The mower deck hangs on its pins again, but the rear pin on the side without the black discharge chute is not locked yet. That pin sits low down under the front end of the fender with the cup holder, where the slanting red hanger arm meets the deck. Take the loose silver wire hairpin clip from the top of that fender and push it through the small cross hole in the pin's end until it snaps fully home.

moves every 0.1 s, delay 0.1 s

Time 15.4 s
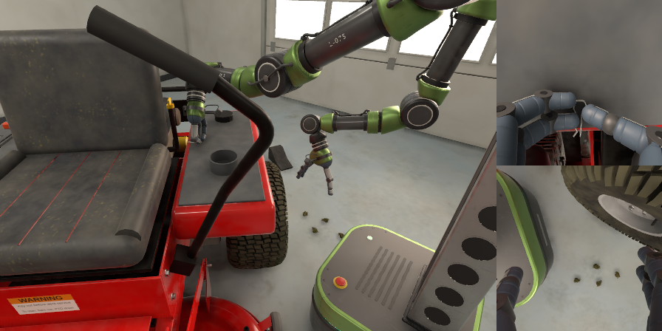C533 R565668480490599494433498574126t500425646i512574647m488574647e636587467 L456617471497600502492502400004t500511628i512488631m488493629e522547430

hold
L501499499500505500500
L501499500499510499500
L501498500499518499500
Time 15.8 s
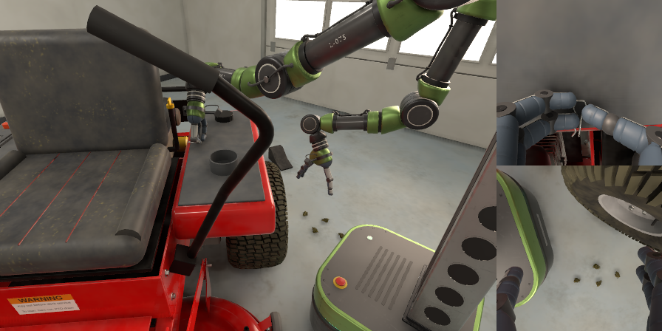C533 R565668480490599494433498574126t500425646i512574647m488574647e636587467 L456617471498600502490502401003t500511628i512488631m488494629e522548429

L501498500498522499500
L501498499498524499500
L501498499498522499500
L501498499499518499500
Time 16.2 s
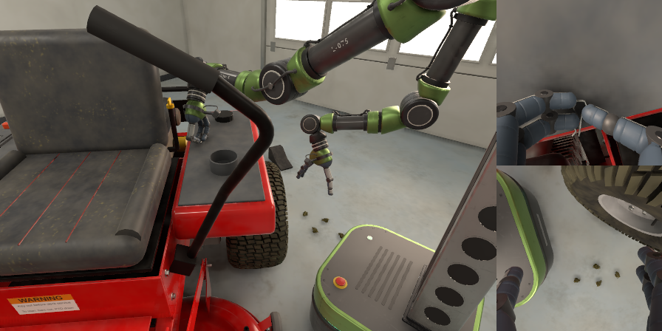C533 R565668480490599494433498574126t500425646i512574647m488574647e636587467 L456617471500600500465500406003t500511628i512488631m488494629e525551428

L501499499500513500500
L501499499500507500500
hold
Lt500498500
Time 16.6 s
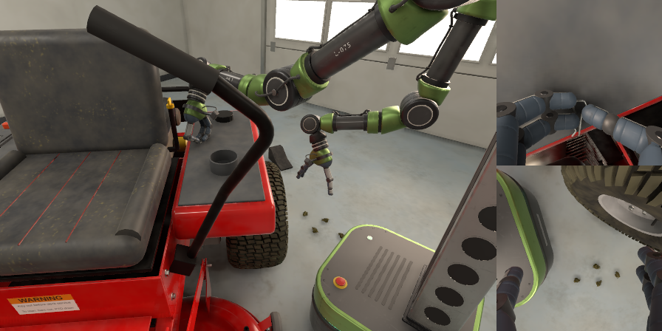C533 R565668480490599494433498574126t500425646i512574647m488574647e636587467 L456617471500600500452500412003t500511628i512488631m488494629e527555427

hold
hold
Lt500499499i500501499
Lt500500499i500501500
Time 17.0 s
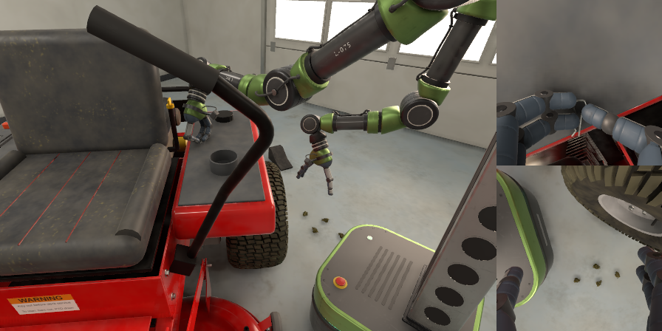C533 R565668480490599494433498574126t500425646i512574647m488574647e636587467 L456617471501600500452500413003t500511629i512488631m488494629e527555427

Lt500502499i500498500m500498500
Lt500503500i500497500m500497500
Lt500506500i500494500m500493500
Lt500505501m500491501
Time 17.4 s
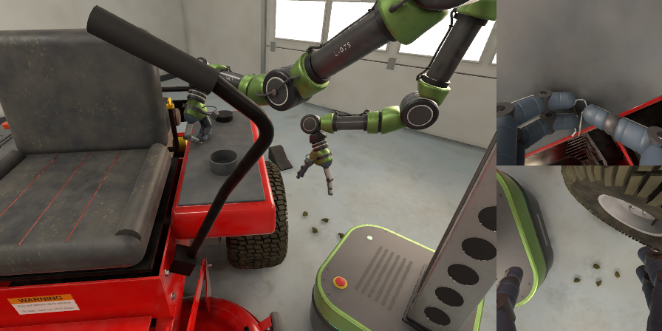C533 R565668480490599494433498574126t500425646i512574647m488574647e636587467 L456617471501600500452500412007t500513628i512487631m488492629e527555427

Lt500504501m500492501
hold
Lt500502501
hold
L500495500m500499500
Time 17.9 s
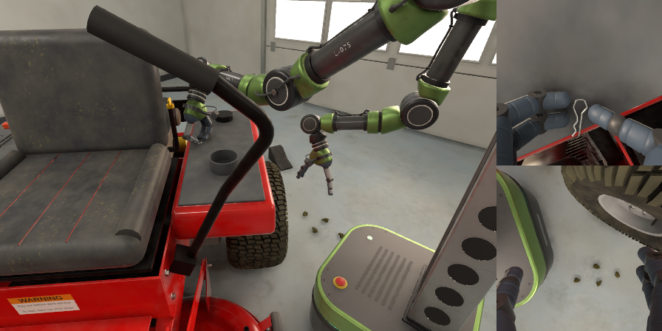C533 R565668480490599494433498574126t500425646i512574647m488574647e636587467 L456617471501600500452500412018t500518629i512482631m488483630e527555427

L500488500
L500484500500503500500
L499484499501506500500
L496486499501511500500
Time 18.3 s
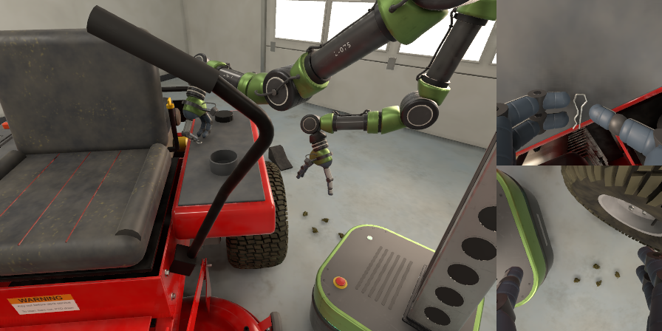C533 R565668480490599494433498574126t500425646i512574647m488574647e636587467 L456613471501600500450500413019t500519630i512482631m488482630e527555427

L494487499501515500500
L493491500500518500500
L494496500500518501500
L494500500500515501500
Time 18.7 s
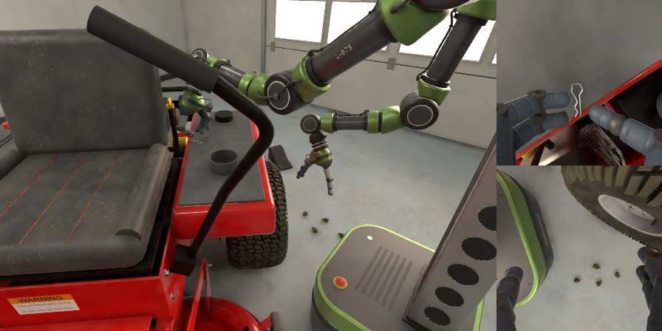C533 R565668480490599494433498574126t500425646i512574647m488574647e636587467 L454610471501600500436501423019t500519630i512482631m488482630e528556425

L496502500500512501500
L498502500500508501500
hold
L500500499
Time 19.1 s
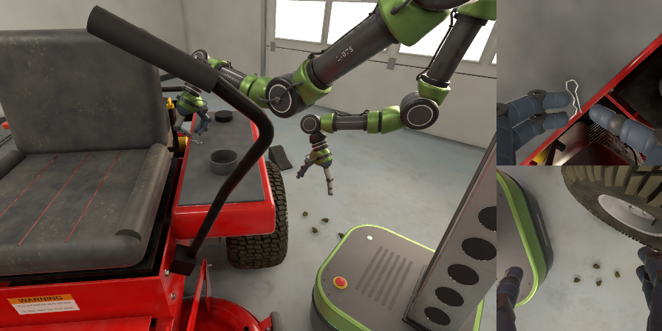C533 R565668480490599494433498574126t500425646i512574647m488574647e636587467 L452610471500600500426500433019t500519630i512482631m488482630e529558424

L500500500500500500500
hold
L501499500
L502500499500498500500
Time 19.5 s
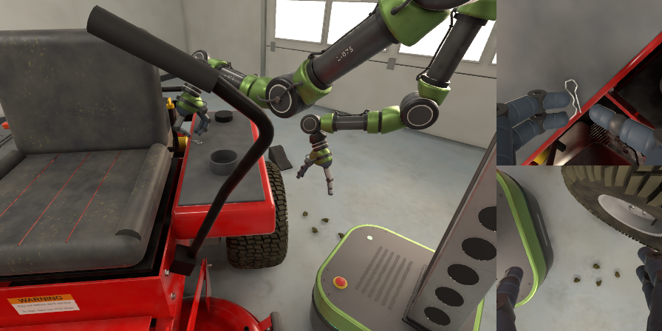C533 R565668480490599494433498574126t500425646i512574647m488574647e636587467 L452611471500600500425500433019t500519630i512482631m488482630e529558424

L504501499500495500500
L505503500500491500500
L505503500500489500500
L505504500500488500500
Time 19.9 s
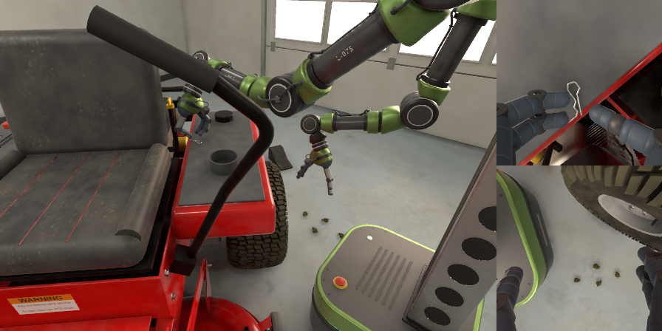C533 R565668480490599494433498574126t500425646i512574647m488574647e636587467 L453611471500600500430500428019t500519630i512482631m488482630e529558424

L505504500500488500500
L505504500500488500500
L504504500500487500500
L503505499499488500500
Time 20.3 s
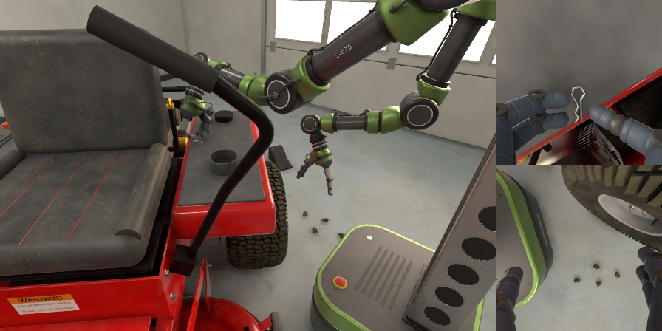C533 R565668480490599494433498574126t500425646i512574647m488574647e636587467 L455613472500600500441500419019t500519630i512482631m488482630e528556426

L502506499499490500500
L501506500500494500500
L501506500
L501506499
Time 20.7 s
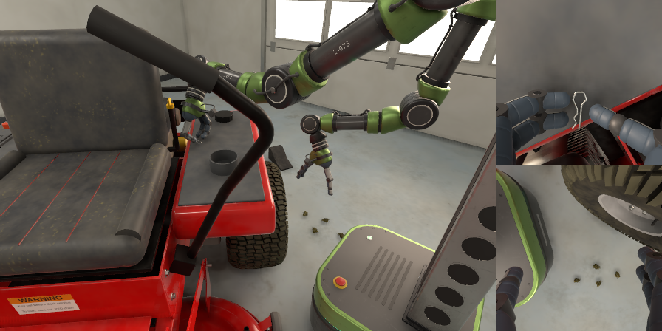C533 R565668480490599494433498574126t500425646i512574647m488574647e636587467 L455615472500600499450500413019t500519630i512482631m488482630e526553427

L501506499
L501506499
L501506499
L501499500
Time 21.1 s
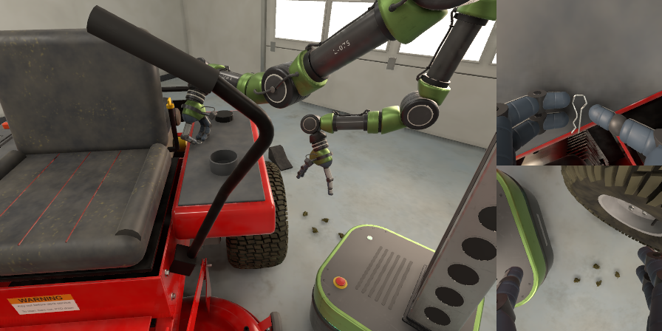C533 R565668480490599494433498574126t500425646i512574647m488574647e636587467 L455617472500600500451500413019t500518629i512482631m488482630e526553427

L501498500
hold
Lt500501501
hold
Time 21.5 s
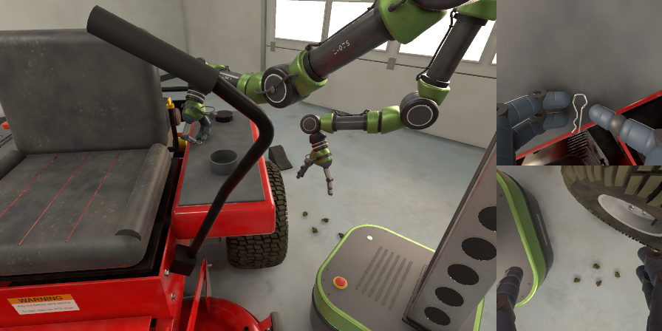C533 R565668480490599494433498574126t500425646i512574647m488574647e636587467 L455617472500600500451500413019t500519629i512482631m488482630e526553428

hold
L501500499t500495500i500505500m500505500
L501501499
Lt500495500i500505500
Lt500495500i500505500m500505500
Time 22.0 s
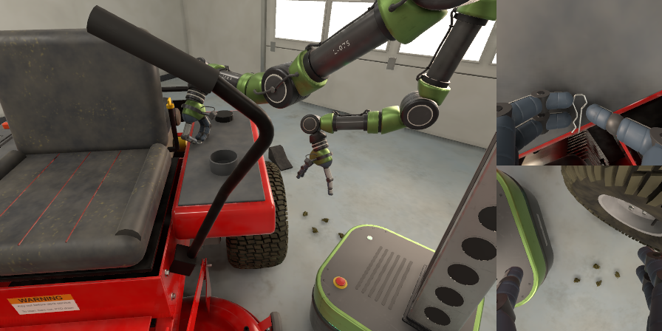C533 R565668480490599494433498574126t500425646i512574647m488574647e636587467 L455617472500600500451500413012t500515629i512486631m488486630e526553427

Lt500495500i500505500m500505500
Li500505500m500505500
Lt500496501i500500499m500500499
Lt500499499i500502498m500502498
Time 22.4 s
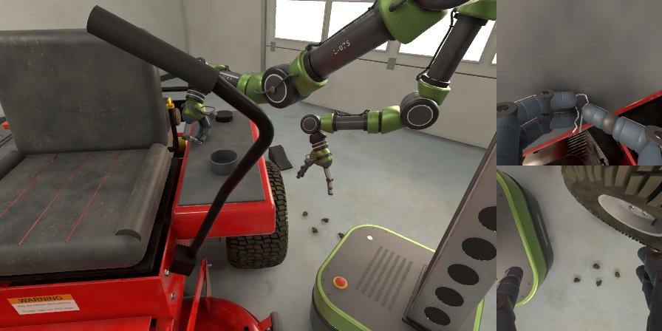C533 R565668480490599494433498574126t500425646i512574647m488574647e636587467 L455617472500600500451500413005t500512629i512489632m488489632e526553427

Lt500497498i500504498m500503498
Li500504498
hold
Lt500495497i500506497m500505497
